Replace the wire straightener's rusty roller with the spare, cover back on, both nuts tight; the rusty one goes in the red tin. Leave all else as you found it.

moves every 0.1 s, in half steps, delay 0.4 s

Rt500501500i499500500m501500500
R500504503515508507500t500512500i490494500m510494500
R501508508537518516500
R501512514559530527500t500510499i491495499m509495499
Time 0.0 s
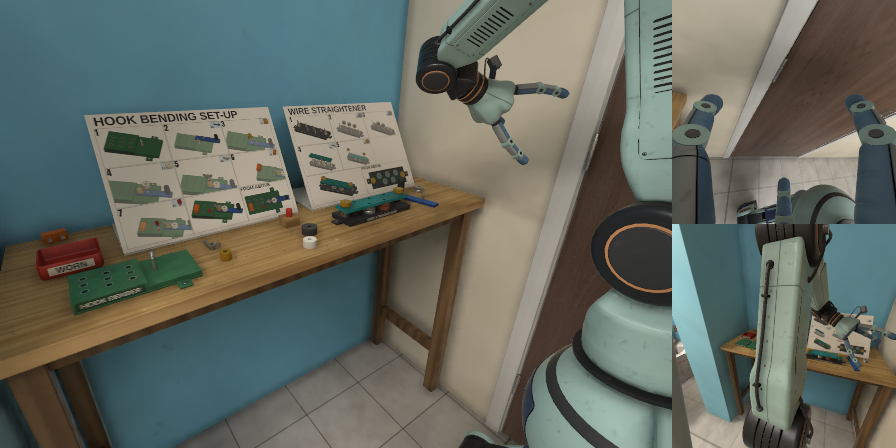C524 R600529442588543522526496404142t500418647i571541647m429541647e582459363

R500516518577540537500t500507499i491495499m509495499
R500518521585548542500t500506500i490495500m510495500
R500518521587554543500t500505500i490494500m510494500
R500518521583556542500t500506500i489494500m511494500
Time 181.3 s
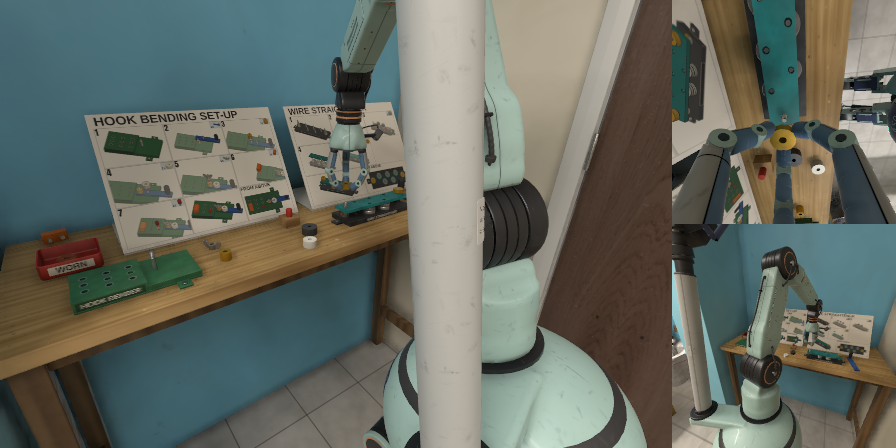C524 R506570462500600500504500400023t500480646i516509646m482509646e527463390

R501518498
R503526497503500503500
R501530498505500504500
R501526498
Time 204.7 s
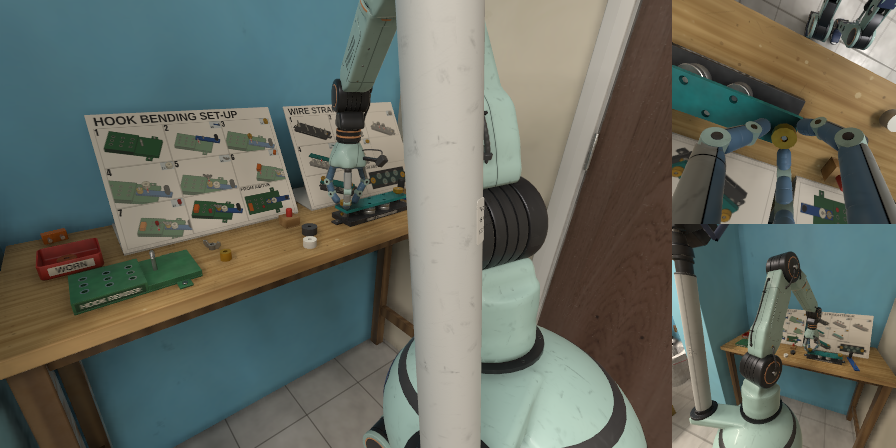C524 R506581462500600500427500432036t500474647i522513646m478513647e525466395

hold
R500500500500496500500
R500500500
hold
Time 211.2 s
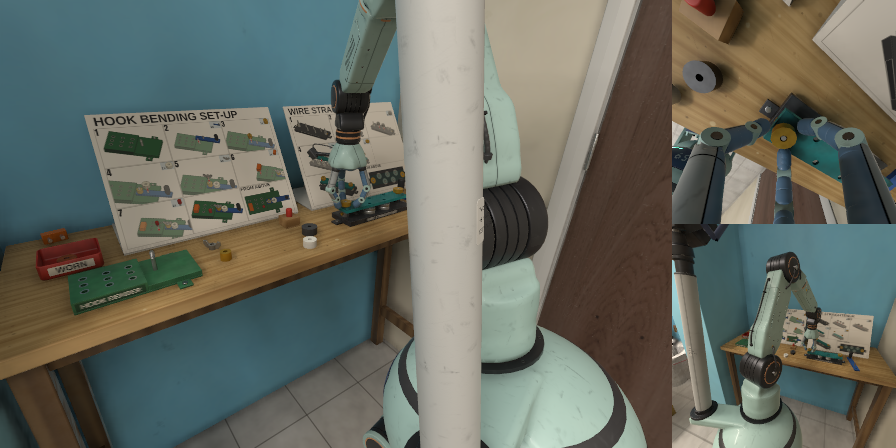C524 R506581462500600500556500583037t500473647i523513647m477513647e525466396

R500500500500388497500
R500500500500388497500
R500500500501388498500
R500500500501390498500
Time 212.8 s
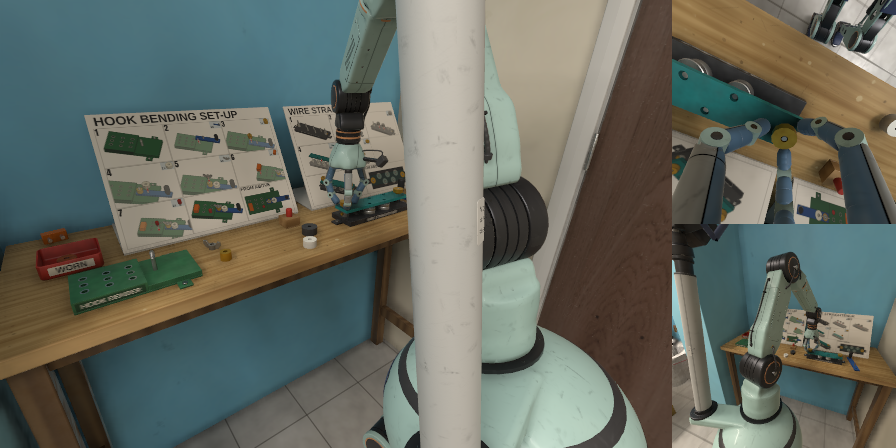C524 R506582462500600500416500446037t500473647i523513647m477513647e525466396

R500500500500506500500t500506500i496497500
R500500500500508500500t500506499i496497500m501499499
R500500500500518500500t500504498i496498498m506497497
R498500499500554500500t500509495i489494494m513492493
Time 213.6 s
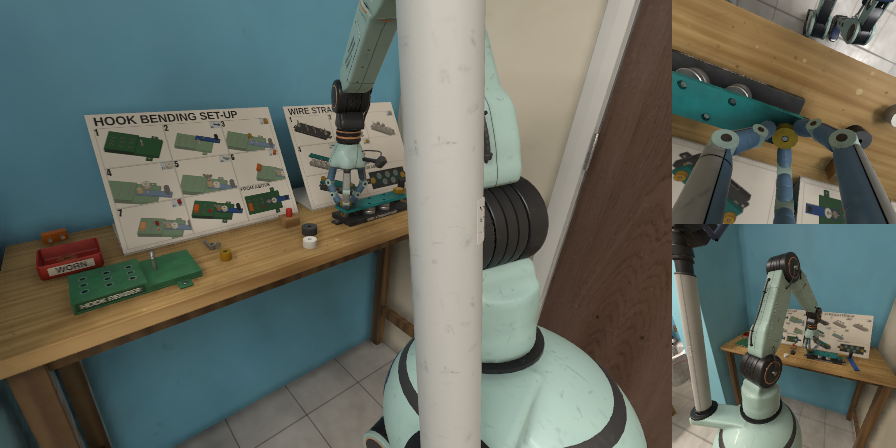C524 R506582462500600500406500466024t500481647i518510647m482510646e525466396

R498500499500610503500i480489488m520489488
R498500499502608501500
R497500500500608500500m520489489
R499500502500610503500
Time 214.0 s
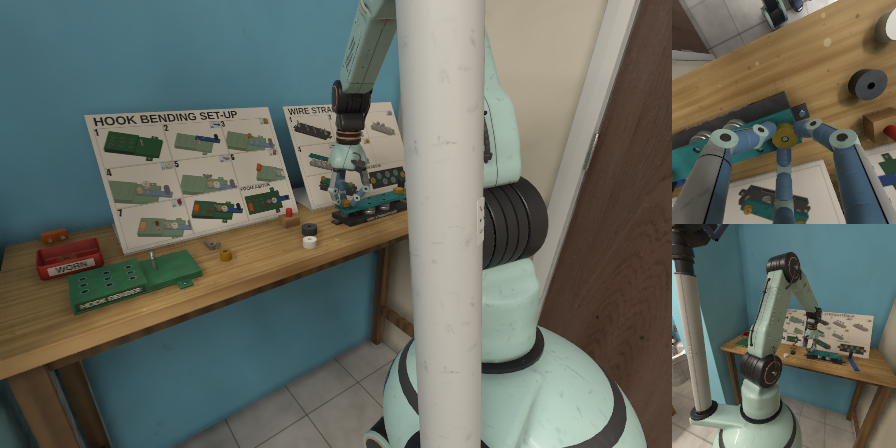C524 R506582462500600500410500544022t500482646i518510646m483510646e525466396

R499500502500610503500
R499500502500610503500
R499500502500600503500
R499498502502562501500
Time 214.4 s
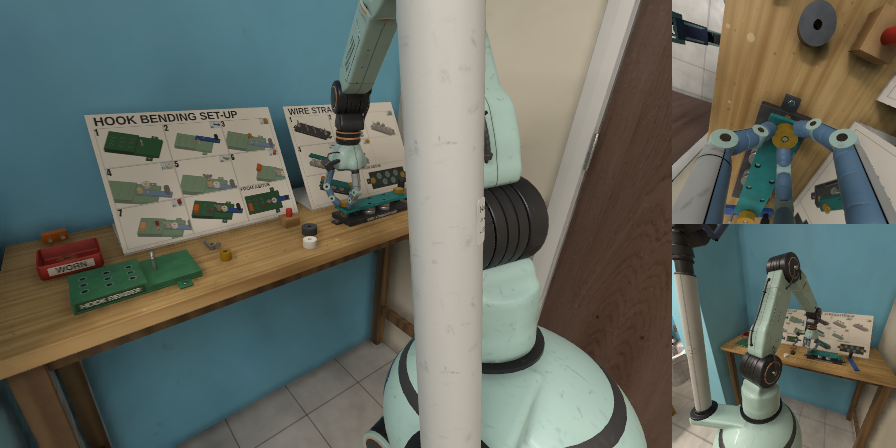C524 R506582462500600500471500596022t500482646i518509646m483509646e525466396

hold
R500500503500502500500
R500500503500500500500
Ri479490488
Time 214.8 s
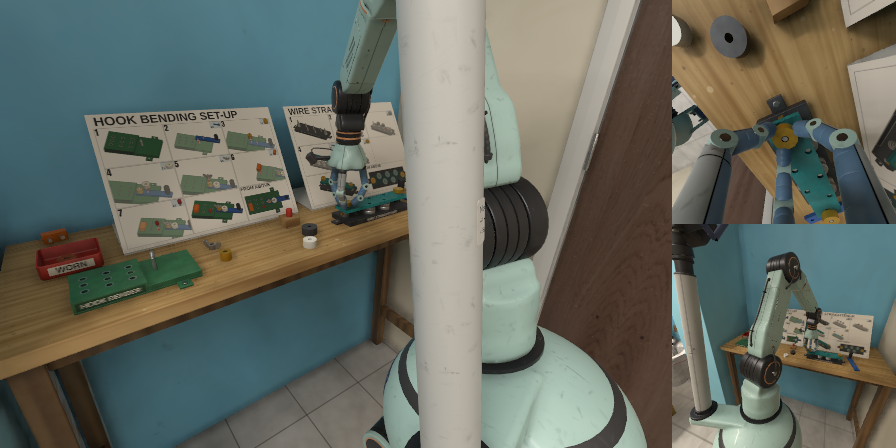C524 R506582462500600500538500592022t500482646i518509646m483509646e525466396

Rt500520490i475488485m523487486
Rt500528483i465482474m533481475
R500498503502502501500t500530481i464481471m535480472
R500498503502516501500m535481472
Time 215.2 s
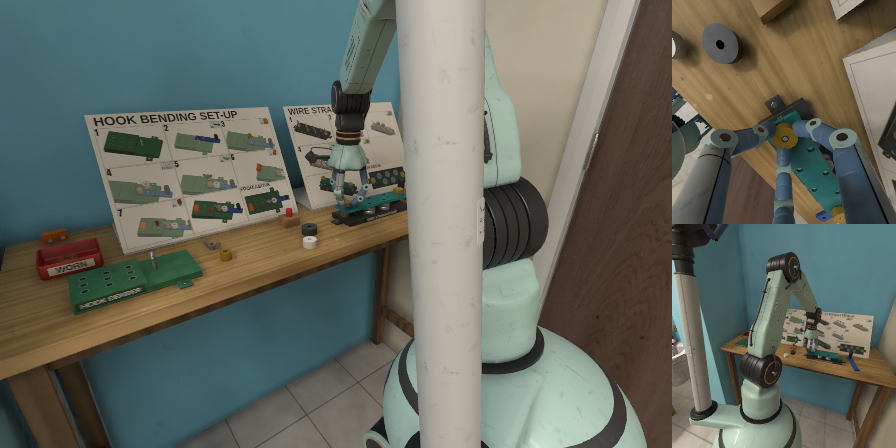C524 R506582462500600500540500592022t500482646i518509646m484509646e525466396

R500498503500534500500i464481471
R500498503500552500500
R500498503502564501500
R500498503502568501500
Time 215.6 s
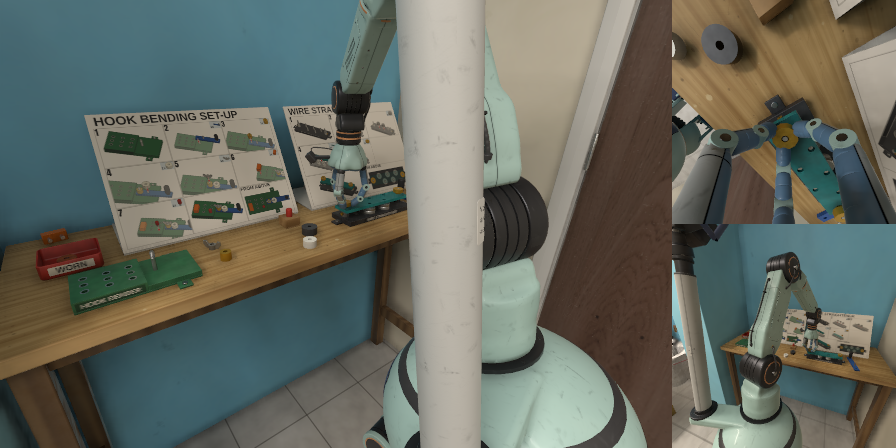C524 R506582461500600500545500589021t500482646i518510646m484509646e525466396

R500498503502568501500
R500498503502568501500
R502498504502568501500
R502498504502568501500i462483471m533480474
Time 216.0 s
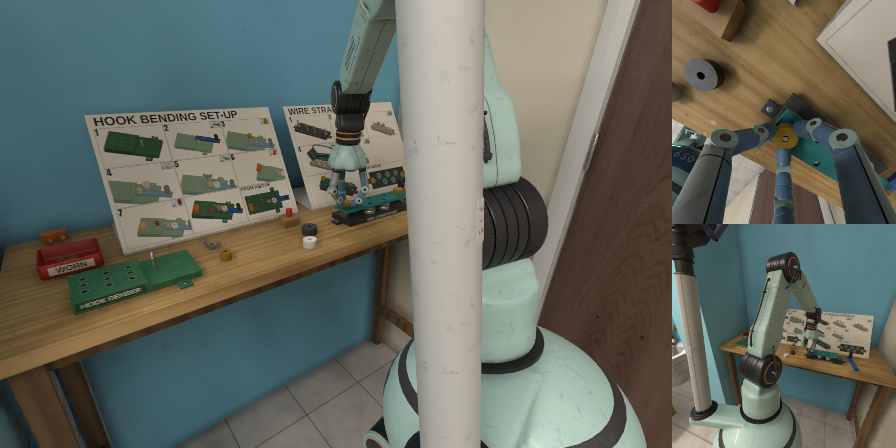C524 R506582461500600500575500566021t500482646i518509646m484509646e525466396

R500498506502570501500
R500498506502570501500i460485470m530478474
R502498507502568501500t501529481i459487470m528476475
R503498508500570500500
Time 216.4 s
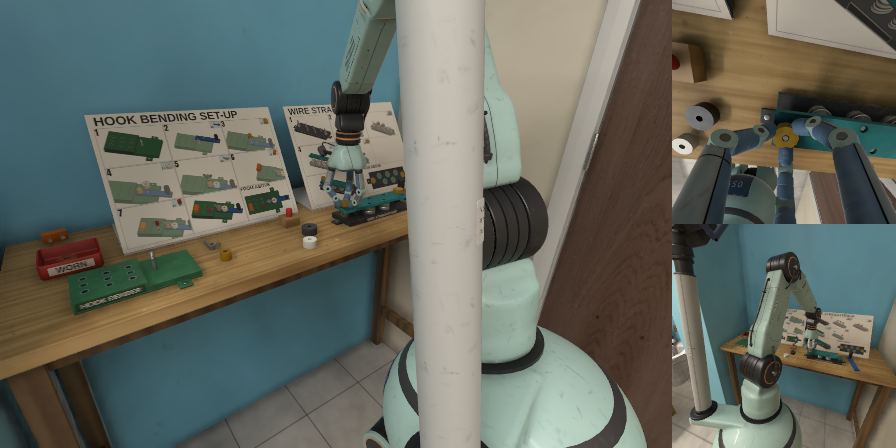C524 R506582461500600500599500514021t500482646i520507646m487511645e525466395

R503498503499568502500t501529482i459491471m527471474
R503498500502560501500t501529482i460494472m527469473
R504496498500546500500t501528483i460497473m525465473
R504496498500526500500t501528483i459499473m523463473
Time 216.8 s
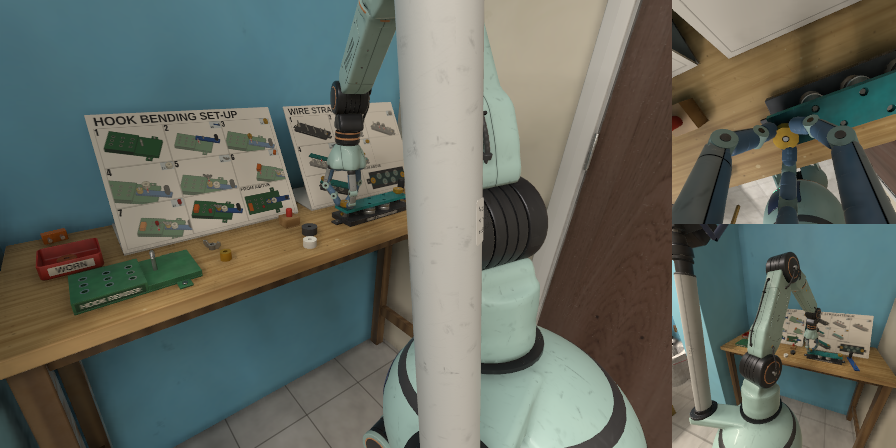C524 R506582462500600500595500470021t500483645i519503645m488515645e525466395

R504496498501510498500t501528483i458501473m521461473
R504496498501504498500t501528482i458502473m520460472
R504496498500504500500t502528482i458503473m520459472
Rt502528482i457504473m519457471
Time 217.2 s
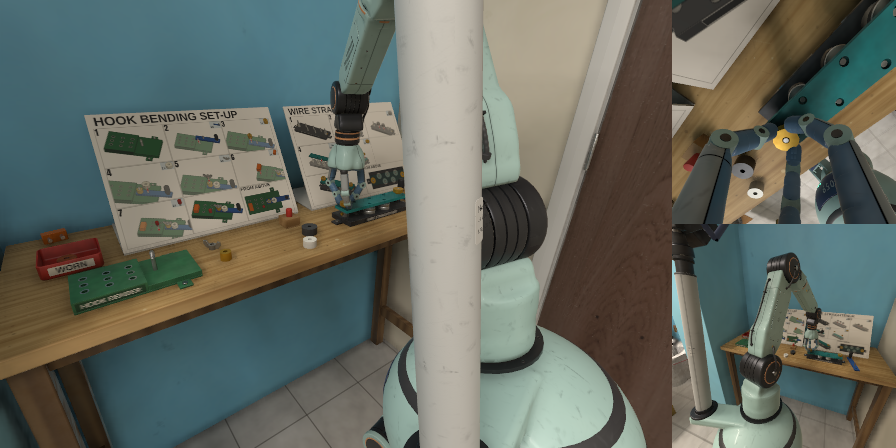C524 R505582462500600499577500436021t500483645i519499644m492519645e525466396

Rt502528482i457505473m519456471
Rt502528482i457507473m518455470
Rt502528482i456508473
Rt502522487i462501477m521463474
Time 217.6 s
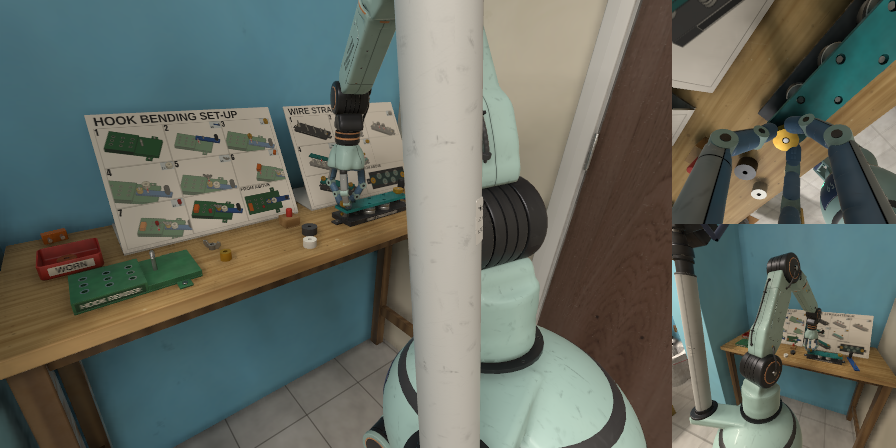C524 R506582462500600500575500434021t500483645i518499644m492518645e525466396

Rt501508496i486499494m509486493
Rt500499500i501500500m499501500
Rt500497500i502502500m497502500
Rt500496500i503504500m495502500
Rt500491500i506511501m487500501
Rt500490501i507513502m487497502
Rt500495501i503512502m490496502
Ri500507501m495496501
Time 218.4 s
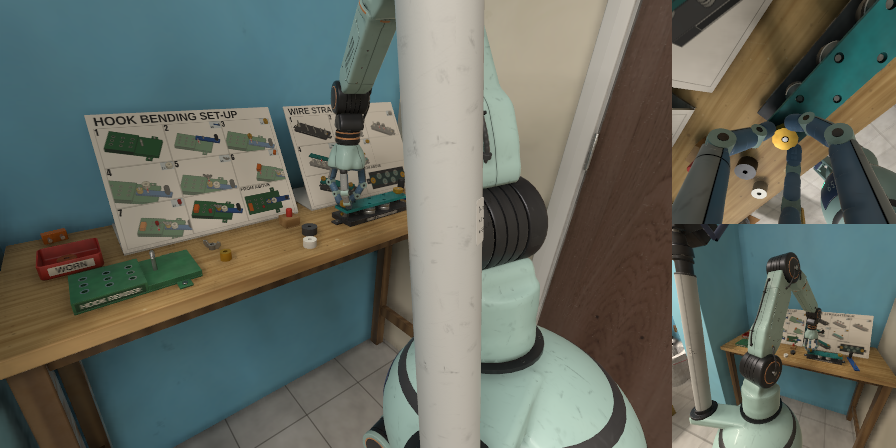C524 R506582462500600500574500433027t500479646i521498644m490520645e525466396

Rt500501500
Ri499501500
Rm499500500
Rm499500500
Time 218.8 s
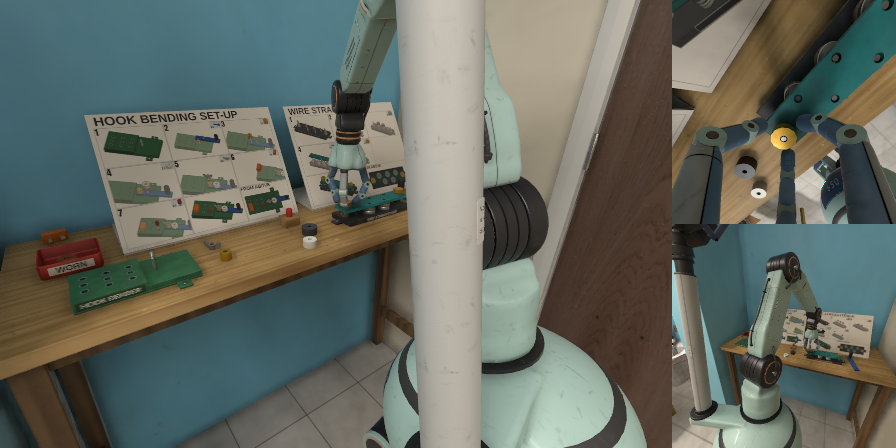C524 R506582462500600500574500433042t500470647i526512646m477517647e525466396

R500500500500496500500
R500500500500476500500
R500500500501454498500
R500500500501432498500
R500500500498416499500
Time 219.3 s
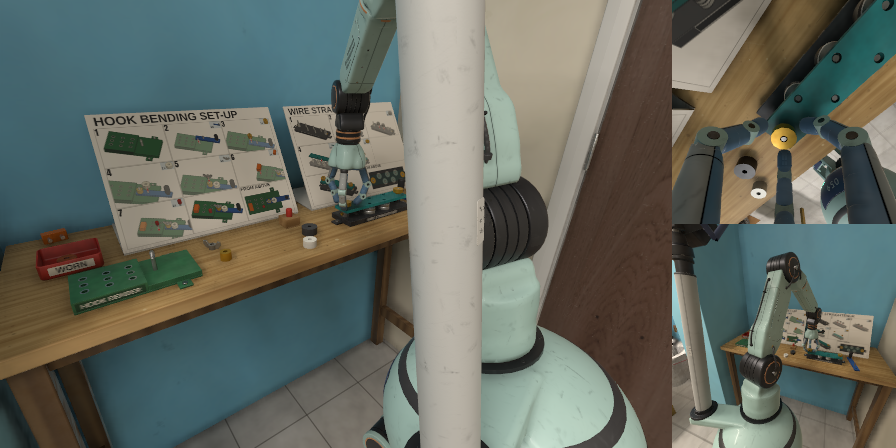C524 R506582462500600500575500433042t500471647i525514646m475515647e525466396

R500500500498412499500
R500500500501412498500
R500500500501424498500
R500500500500442500500
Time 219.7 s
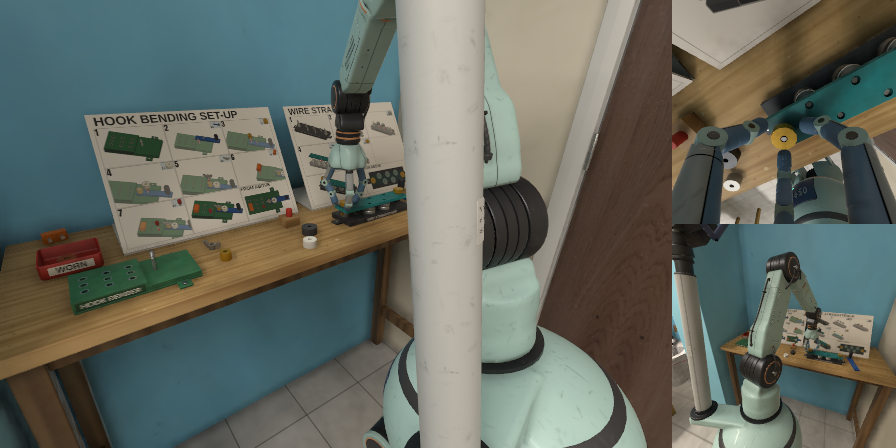C524 R506582462500600500597500476042t500471647i525514646m475515647e525466396

R500500500500466500500
R502500501500486500500
R500500500
hold
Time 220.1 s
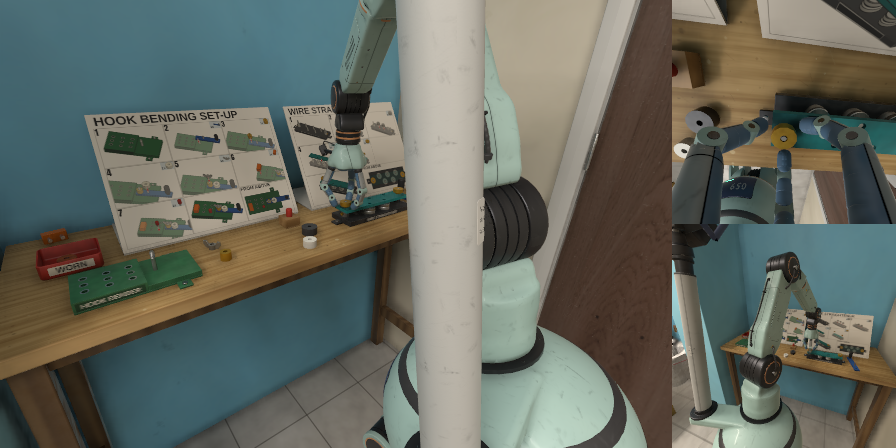C524 R506582462500600500595500532042t500471647i525514646m475515647e525466395

hold
hold
Rt500505500i496498500m505497500
hold
Rt500505500i496498500m505497500
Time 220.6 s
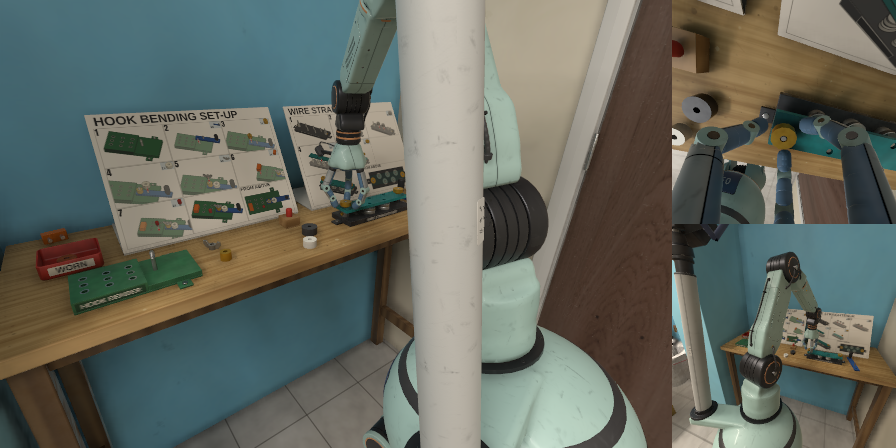C524 R506582462500600500592500538042t500471647i525514646m475515647e525466395

Rt500505500i496498500m505497500
Rt500505500i496498500m505497500
Rt500505500i496498500m505497500
Rt500500499i496498500m501499499
Rt500506497i494496497m508495496
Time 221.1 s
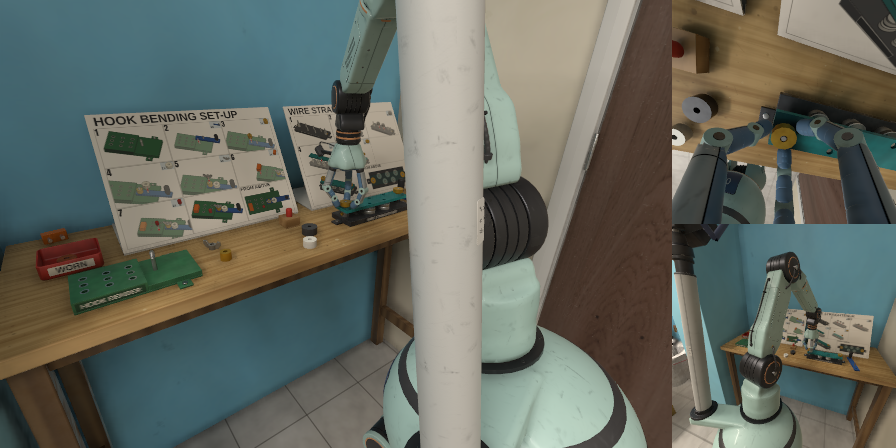C524 R506582462500600500593500538030t500477647i521512646m481511647e525466395

Rt500518491i479488488m523486486
Rt500524488i474485482m529483480
R500500500500510500500
R500500500500526500500m527483481
R500498500500544500500
R499498502500560500500t500523487i473485482m526480480
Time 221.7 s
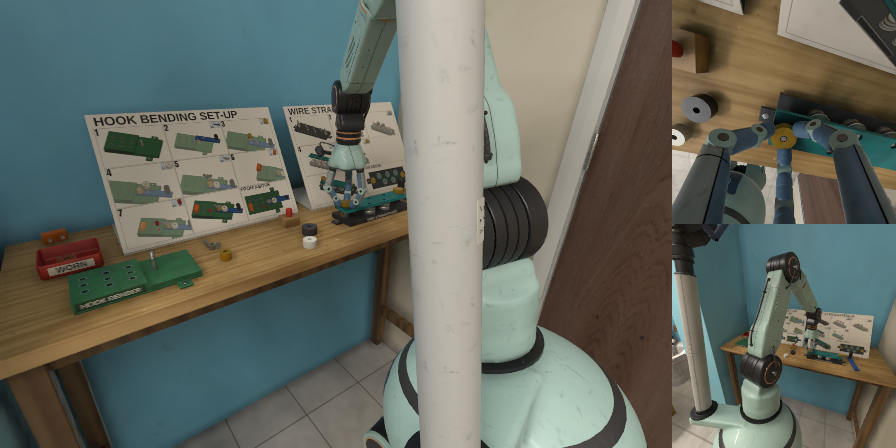C524 R506582462500600500593500538022t500481646i516510646m484510647e525466396

R500498503502568501500t500526485i468485478m527477477
R500498503502572501500t500529483i464486474m528473474
R499498504502566501500t500530481i461488472m526470472
R500498506500556500500i459490472m523467473
